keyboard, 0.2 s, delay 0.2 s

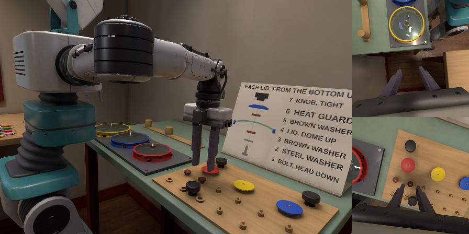R 89 249 593, -1 100 0, 74 0 -67, 40. L -452 174 1254, 11 99 -13, -74 0 -68, 60. Base. Camera 308, 1 19 98, 100 -4 0

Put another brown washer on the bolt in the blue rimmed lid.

R> f10
